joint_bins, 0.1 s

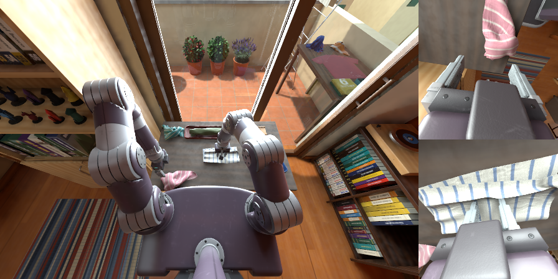R joints -15 61 32 71 0 16 13, 449 -83 14, -1 0 -100, 4 -100 0, 41. L joints 14 32 22 130 1 -5 -105, 303 251 160, 1 0 -100, -100 0 -1, 94. Torso joints 833. Base. Head 0 57. Camera 12 1 896, 54 0 -84, 0 -100 0

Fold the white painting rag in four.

128 128 128 128 128 128 128 104 128 128 128 128 128 128 128 255 128 128 128 128 128 128
